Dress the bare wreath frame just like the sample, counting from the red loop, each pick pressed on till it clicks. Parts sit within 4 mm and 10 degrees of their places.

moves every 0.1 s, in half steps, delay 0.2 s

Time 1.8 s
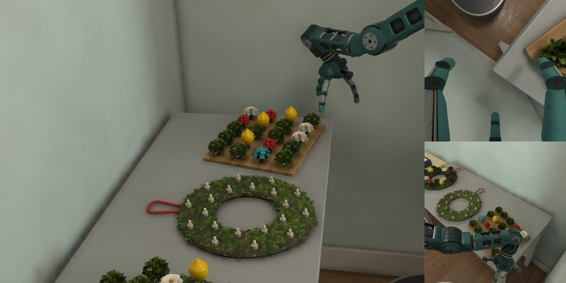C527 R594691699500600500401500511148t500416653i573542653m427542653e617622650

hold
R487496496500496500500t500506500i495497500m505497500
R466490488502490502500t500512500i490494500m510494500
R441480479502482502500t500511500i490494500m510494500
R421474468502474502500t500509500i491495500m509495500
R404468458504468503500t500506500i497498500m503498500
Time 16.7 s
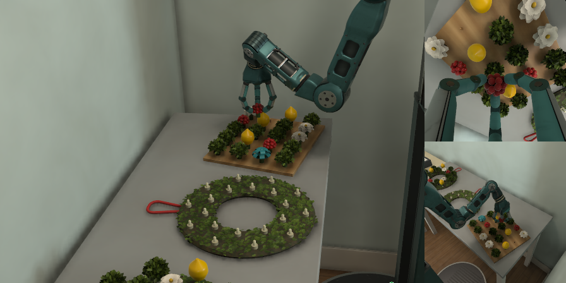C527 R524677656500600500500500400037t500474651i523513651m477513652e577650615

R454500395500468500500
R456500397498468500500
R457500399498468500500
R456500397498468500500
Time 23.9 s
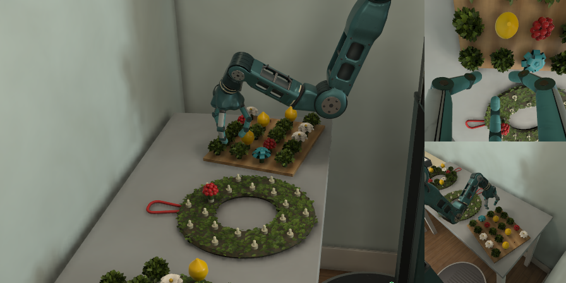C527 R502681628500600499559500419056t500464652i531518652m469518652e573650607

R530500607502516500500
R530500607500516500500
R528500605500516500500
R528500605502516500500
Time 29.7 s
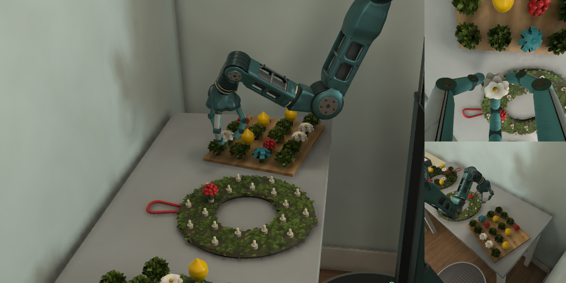C527 R498676609500600500562500422044t500470651i526515651m474515651e568648601

R470498389500484500500
R470498389500484500500
R470500389498486500500
R472500391498486500500
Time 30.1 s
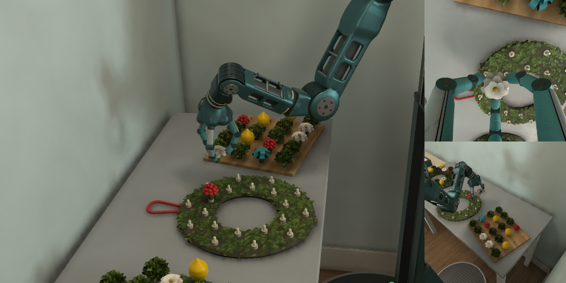C527 R491676586500600501570500429044t500470651i526515651m474515651e562644592

R473498403498486500500
R477498418498488500500
R484500438498492500500
R488500453498494502500
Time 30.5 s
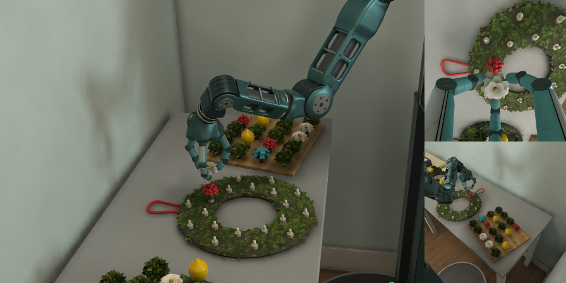C527 R485676564500600500577500437044t500470651i526515651m474515651e555638581

R492498471500496502500
R496500488500498500500
hold
R500500502
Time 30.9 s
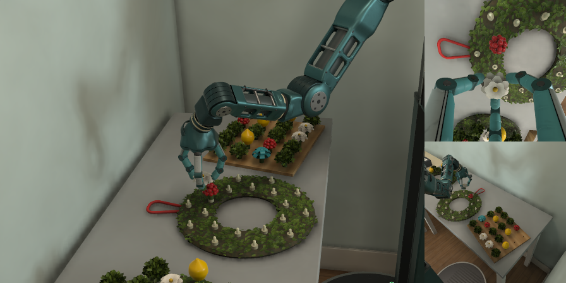C527 R482676553500600500580500441044t500470651i526515651m474515651e552633575

hold
R500510502
R500528502
R500546502
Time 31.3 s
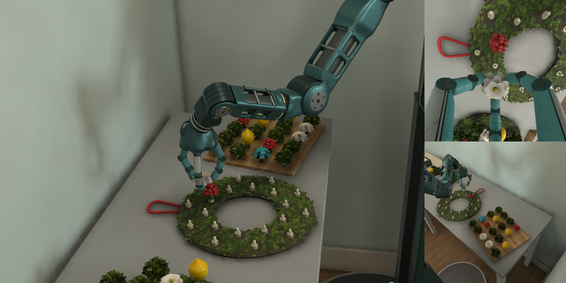C527 R482676553500600500580500441044t500470651i526515651m474515651e552633575

R500552500
R500550500
R500540500
R500530502
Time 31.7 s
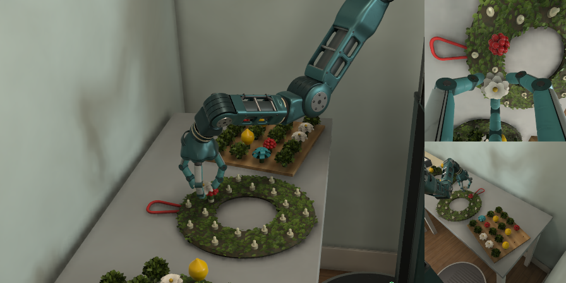C527 R482684553500600500580500441044t500470651i526515651m474515651e553634576

R500522502
R500514500
R500506500
hold
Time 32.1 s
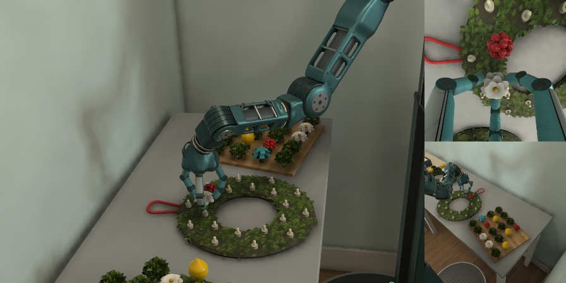C527 R482691553500600500580500441044t500470651i526515651m474515651e553634576

R500500500
hold
R500504500
R500514500
R500518500
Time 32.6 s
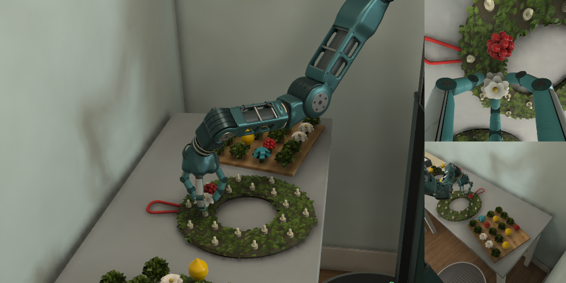C527 R482692553500600500580500441044t500470651i526515651m474515651e553634576

R500518500
R500516500
R500516500
R500514500
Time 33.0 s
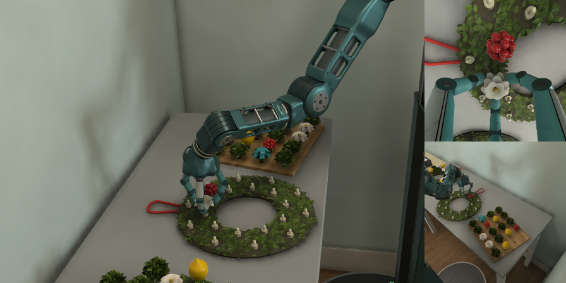C527 R482694553499600500580500441044t500470651i526515651m474515651e553634576

R500506500
R500500500
R500496500
R500494500
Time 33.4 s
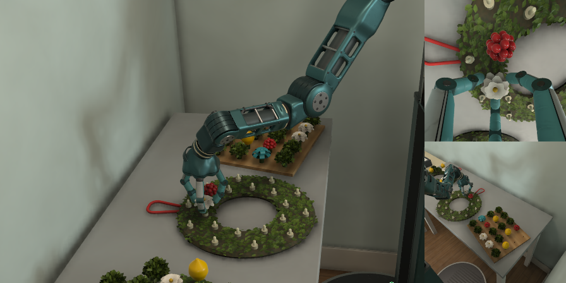C527 R482694553500600500580500441044t500470651i526515651m474515651e553634576

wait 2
R500496500t500512496i484490494m516491494
R500498500t500501500i499500500m501500500
Rt500499500i501500500m499500500
R500498502t500499500i501500500m499501500
R500484502t500498499i501501499m499501499
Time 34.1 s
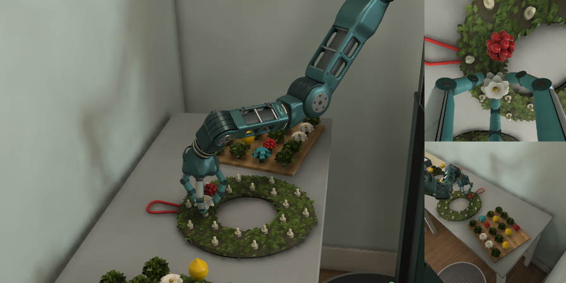C527 R482694553500600500581500441047t500468652i528516652m473516652e553634576

R501468504t500498499i501501499m499501499
R503456520t500495500i505503500m495503500
R507458541t500495501
R509470569
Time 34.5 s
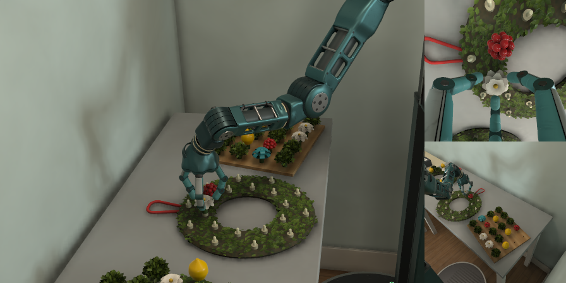C527 R482689553500600500580500441051t500466651i529517651m471517651e554635577

R510482592t500498501
R511492603
R512498605
R512502605
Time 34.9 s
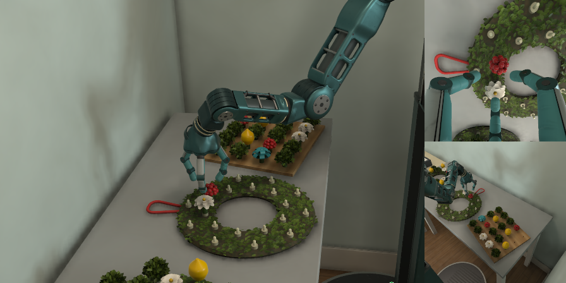C527 R484684566500600500580500441061t500462652i533519652m467519652e557639583

R511502603
R511500603
R512500605
R512500605
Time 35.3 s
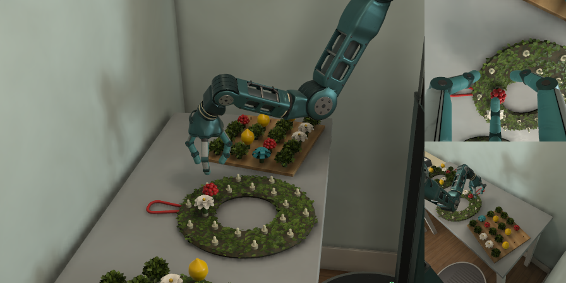C527 R486684588500600500580500441061t500461653i533519652m466519652e562644594

R512500605
R511500603
R511500603
R511500597
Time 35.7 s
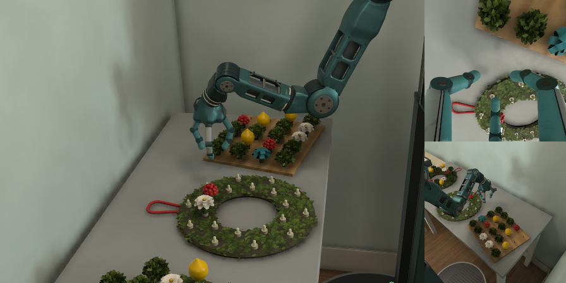C527 R489683610500600500581500441061t500461653i533519652m466519652e565647603

R509500588
R507500570
R505500552
R504500528
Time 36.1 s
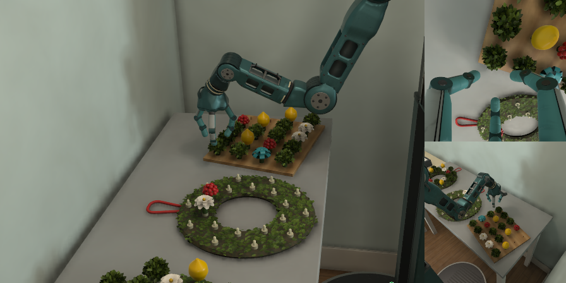C527 R491683631500600500581500441061t500461653i533519652m466519652e567647610

hold
hold
hold
hold
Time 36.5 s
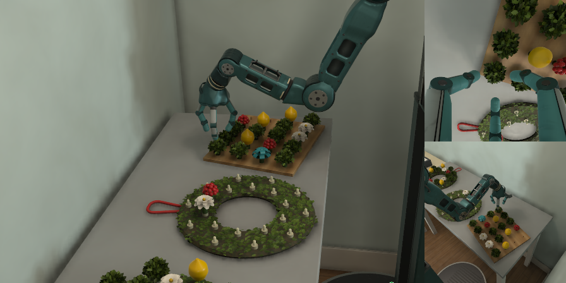C527 R492683638500600500580500441061t500461653i533519652m466519652e567647612

R500518500
R500536502
R500550500
R500550500
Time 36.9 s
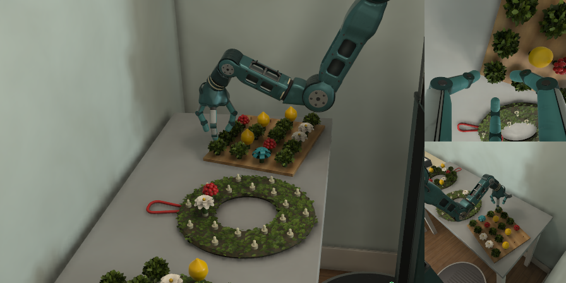C527 R492686638500600500581500441061t500461653i533519652m466519652e567647612

R500542500
R500528500
R500514500
R500504500
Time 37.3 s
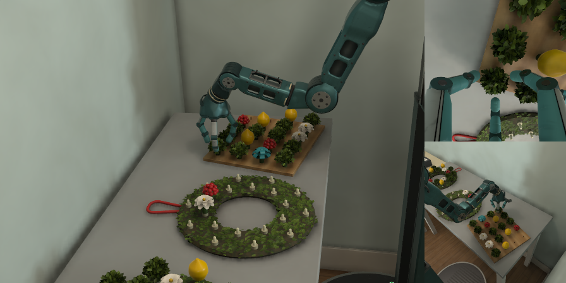C527 R492694638500600500581500441061t500461653i533519652m466519652e569648612

hold
hold
Rt500505500i497498501m503498501
hold
Rt500505500i496498500m504498500
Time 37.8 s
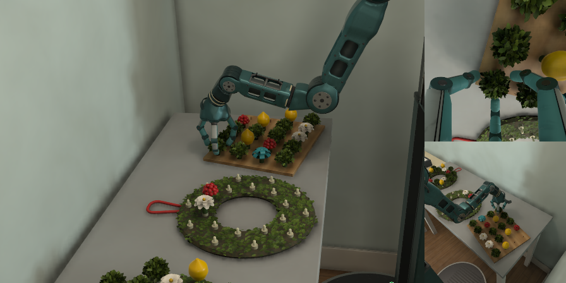C527 R492696638500600500580500441061t500461653i533519652m466519652e569648612

Rt500505500i495497500m505497500
Rt500501500i499499500m501499500
Rt500510497i487492496m513493496
Rt500520492i475486488m525486488
Rt500527488i467481482m533481482
R500494500
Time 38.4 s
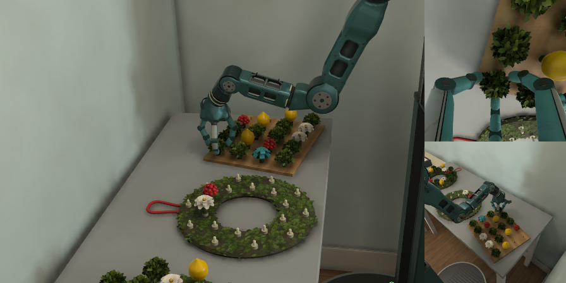C527 R492696638500600500580500441052t500467653i530517653m470517653e569648612

R500480500
R500464498
R499450494
R493440479500496500500
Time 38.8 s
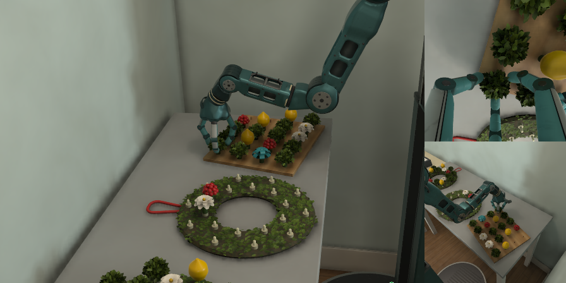C527 R492695638500600500580500441050t500468652i529517652m471517652e569648612

R486432455500494500500
R479436430500490500500
R474452409500488500500
R471470397500486498500
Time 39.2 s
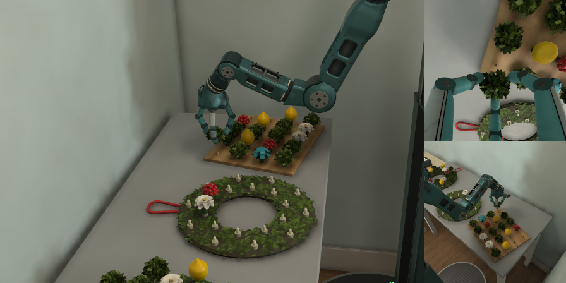C527 R490683633500600500582500442050t500468652i529517652m471517652e566647611

R470484393500486498500
R470492393498486500500
R470498393498486500500
R470498393500484500500
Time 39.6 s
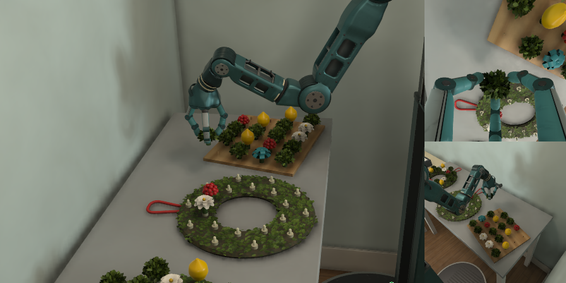C527 R484675613500600501587500451050t500468652i529517652m471517652e560644604

R470500393500484500500
R470500393498486500500
R470500395498486500500
R472498407500488500500
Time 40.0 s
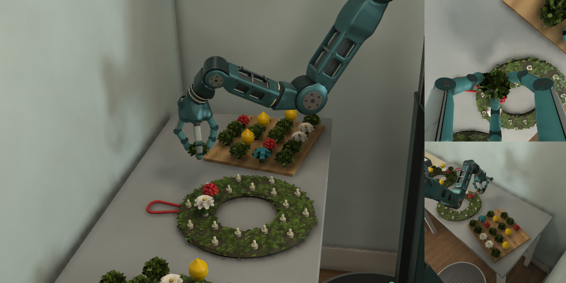C527 R478675590500600501592500460050t500468652i529517652m471517652e555641595

R478498424500490502500
R484498442498492502500
R488500455498492500500
R492500473
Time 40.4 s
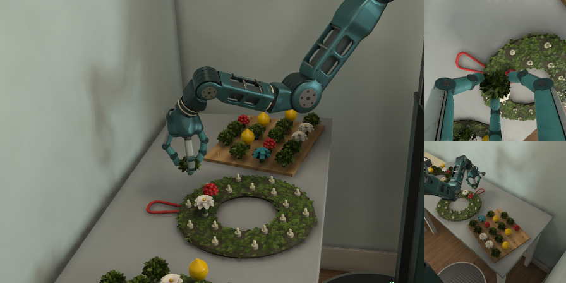C527 R473675571500600501595500468050t500468652i529517652m471517652e549635586

R496500486
R500500498
hold
hold
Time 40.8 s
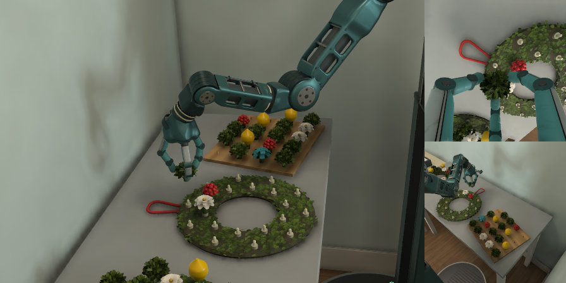C527 R471675564500600500596500472050t500468652i529517652m471517652e547632583

hold
R500520502
R498542502
R500556502
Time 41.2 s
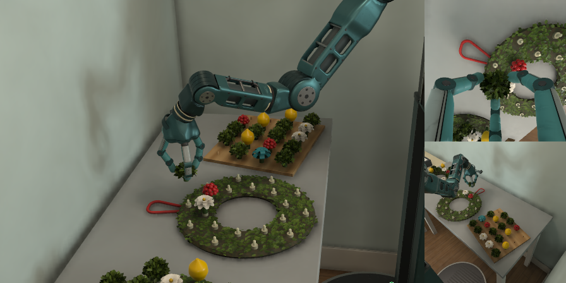C527 R471675564500600500596500472050t500468652i529517652m471517652e547632583

R500558500
R500550500
R500536500
R500524500
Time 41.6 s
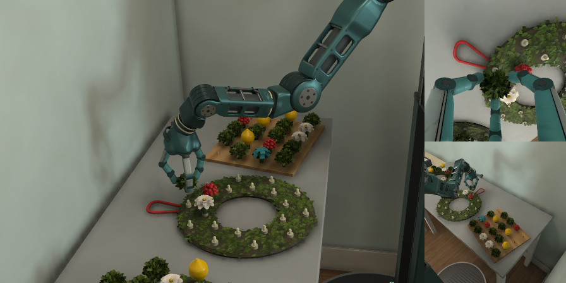C527 R471685564501600500596499472050t500468652i529517652m471517652e548634584

R500518500
R500510500
hold
hold
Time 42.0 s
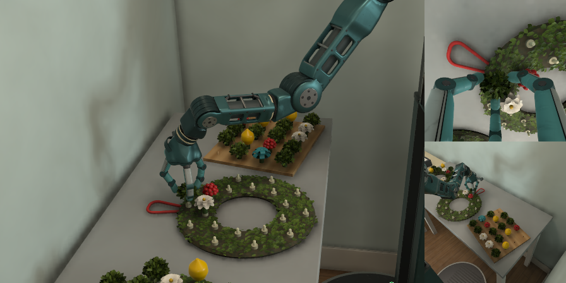C527 R471691564500600500596500472050t500468652i529517652m471517652e549634584

R500510500
R500518500
R500520500
R500518500
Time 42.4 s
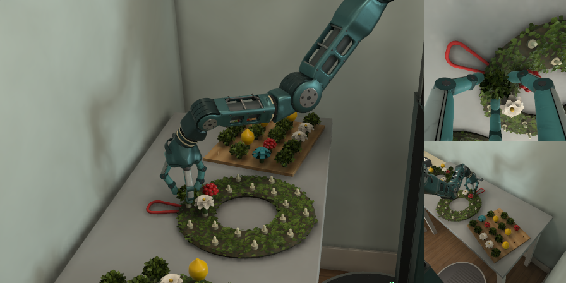C527 R471693564500600500596500472050t500468652i529517652m471517652e549634584

R502516502500500500500t500524490m532483484
Ri468482483m532483484
R500506502i468482483m532483483
R500498500
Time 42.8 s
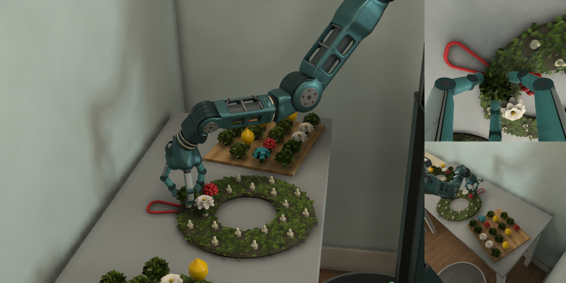C527 R471694564499600500596501472050t500468651i529517652m471517652e549634584

R502494500i468482483m532483483
R502492500i468482483m532483483
Ri468482483m532483483
Ri468482483m532483483
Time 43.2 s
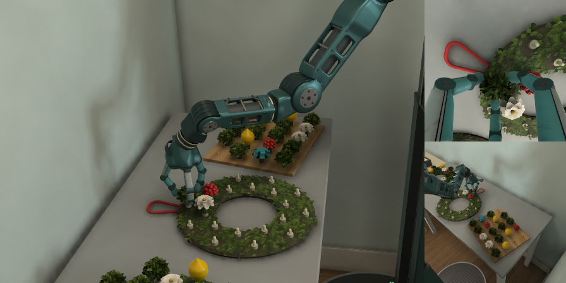C527 R471693564500600500596500472050t500468652i529517652m471517652e549634584

Ri468482483m532483483
Ri468482483m532483483
Ri468482483m532483483
R500496500m532483483
R500494500m532483483
R500498502i468482482m532483483
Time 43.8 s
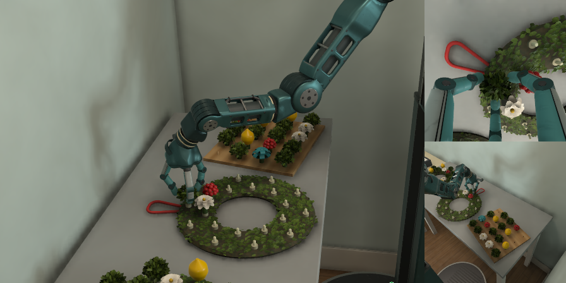C527 R471693564500600500596500472050t500468652i529517652m471517652e549634584

R500504502i468482482m532483483
R500508500i468482483m532483483
R500506500i468483483m532483483
Ri468483483m532483483
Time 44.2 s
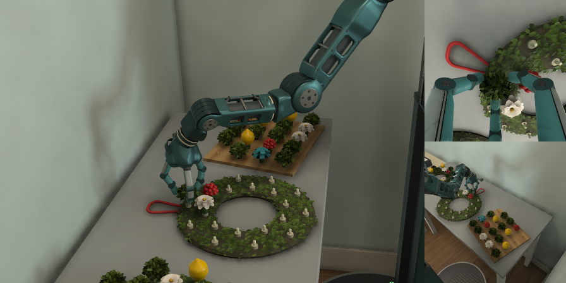C527 R471693564500600500596500472050t500468652i529517652m471517652e549634584

Ri468483483m532483483
Ri468483482m532483483
Ri468483482m532483483
Rt500518493i475486488m525487489
Rt500506498i491495497m509495497
Rt500499500i501500500m499500500
R500500500i501501500
Rt500499500i501501500m499501500
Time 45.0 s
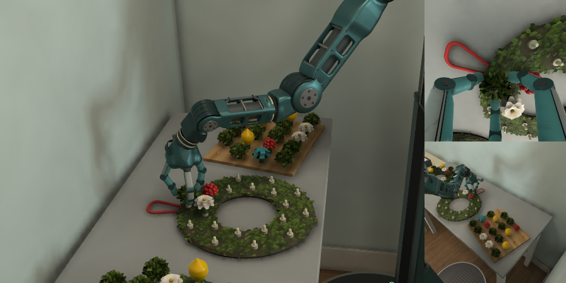C527 R471694564500600500596500472052t500467652i529517652m470517652e549634584

Rt500498500i501501500m499501500
Rt500498500i502501500m498501500
Rt500498500
hold
Rt500498500
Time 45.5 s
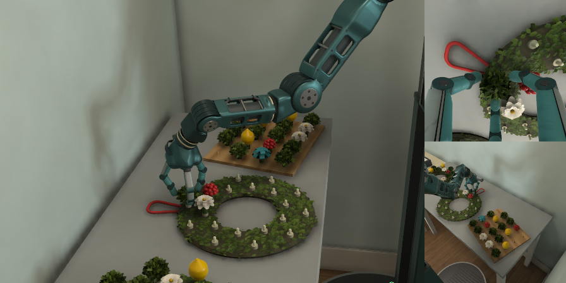C527 R471694564500600500596500472058t500464652i532519652m468519652e549634584

hold
hold
R500498500
hold
R500496500
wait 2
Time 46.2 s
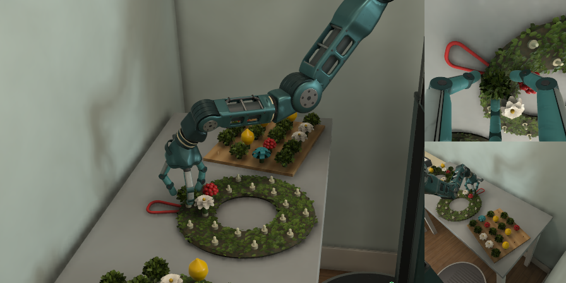C527 R471693564500600500596500472060t500462652i533519652m467519652e549634584

hold
Rt500504500i496498500m504498500
hold
Rt500504500i496498500m504498500
Rt500504500i501500500m499500500
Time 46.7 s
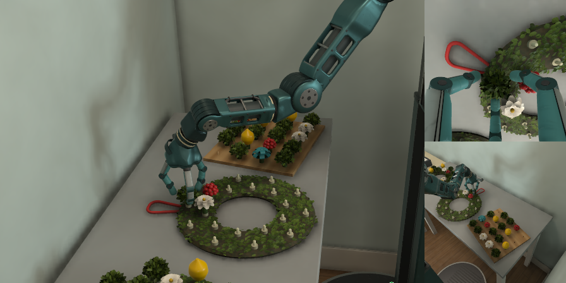C527 R471693564500600500596500472056t500464652i531518652m468518652e549634584

Rt500504499i494496498m507496498
Rt500513496i481489493m519489493
Rt500522491i470483485m530483485
Rt500525490i468482483m532482483
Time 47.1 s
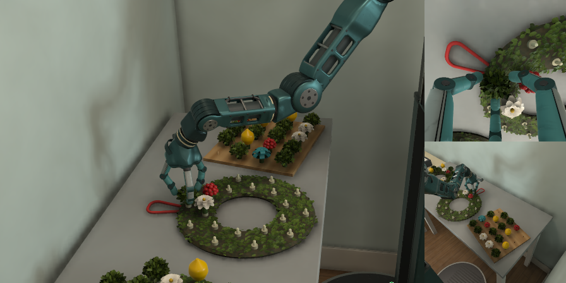C527 R471693564500600500596500472053t500466652i530517652m470517652e549634584

Rt500524490
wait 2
R500504500
R500510500
R500516500
R500524500
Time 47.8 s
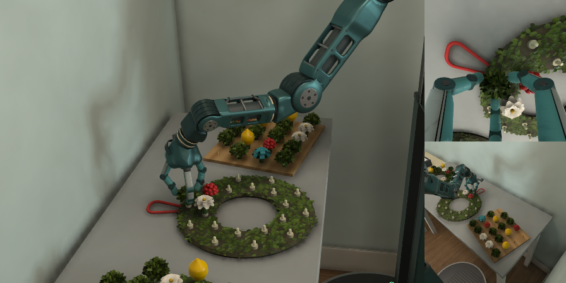C527 R471693564500600500596500472050t500468651i529517652m471517652e549634584

R500524500
hold
R500514500
R500506500
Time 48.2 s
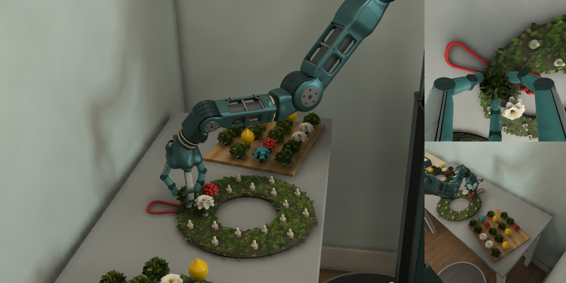C527 R471694564499600500596501472050t500468651i529517651m471517651e549633583

R500500500
R500496502
R500496502
hold
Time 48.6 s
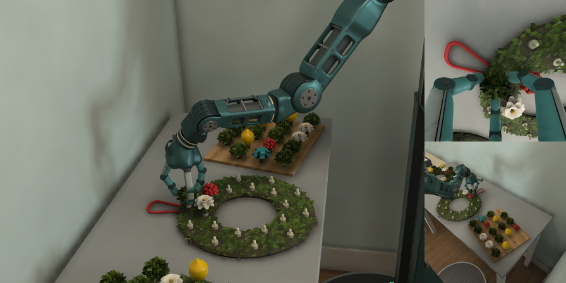C527 R471694564500600500596500472050t500468651i529517651m471517651e549634584

R500496500
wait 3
R500494500
R500492500
hold
hold
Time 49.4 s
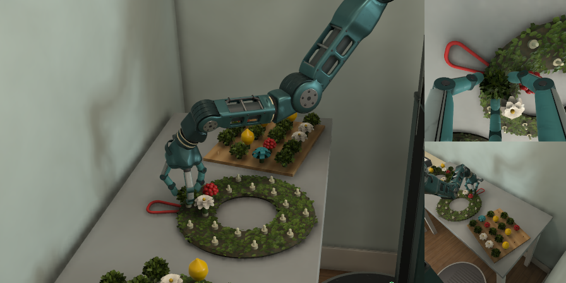C527 R471693564500600500596500472050t500468651i529517651m471517652e549634584

hold
R500490502
R500486502
R500488500
hold
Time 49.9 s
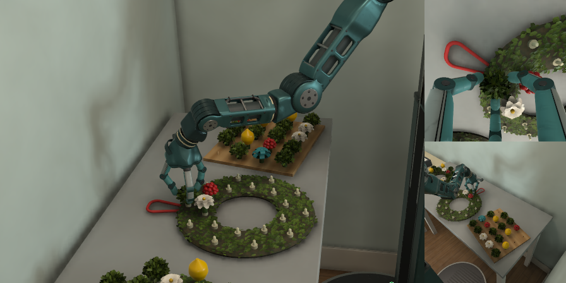C527 R471693564500600500596500472050t500468651i529517652m471517652e549634584

R500492500
hold
hold
R502496500500500498500
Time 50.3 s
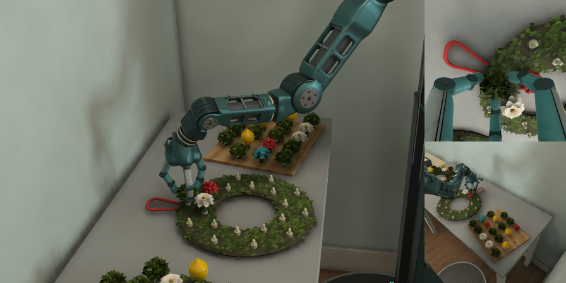C527 R470691564500600500596500472050t500468651i529517652m471517652e549634584

hold
R502498500
R502502502
R502504502
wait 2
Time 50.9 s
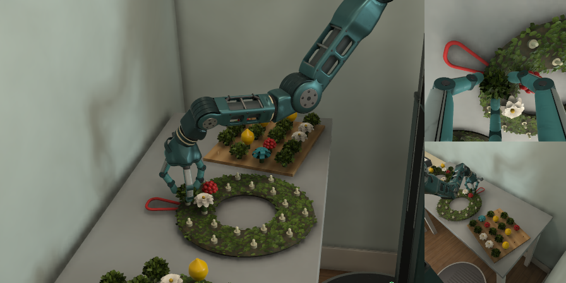C527 R470692564500600500596500472050t500468651i529517652m471517652e549634584

hold
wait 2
R502498500
hold
hold
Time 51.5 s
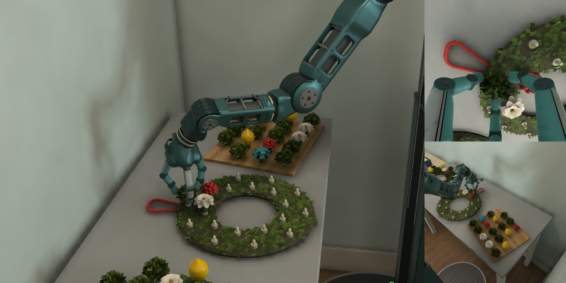C527 R471692564500600500596500472050t500468651i529517652m471517652e549634584

hold
R502502500500500500500t500518494i476486489m524486489
R502504500t500506498i491495497m509495497
Rt500499500i501500500m499500500
R502496500t500499500
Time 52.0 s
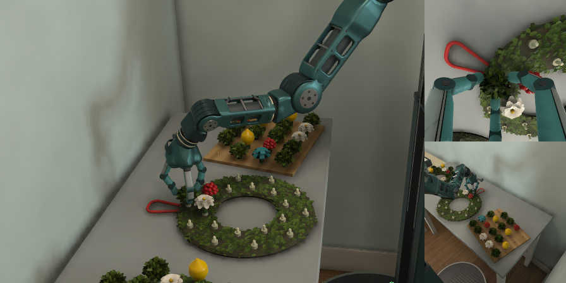C527 R471693564500600500596500472050t500467652i529517652m471517652e549634584

R502482502t500499500i501501500m499501500
R503464506t500499500i502501500m499501500
R507450523500504500500t500498500m498501500
R516450544500506500500t500497500i502501500m498501500
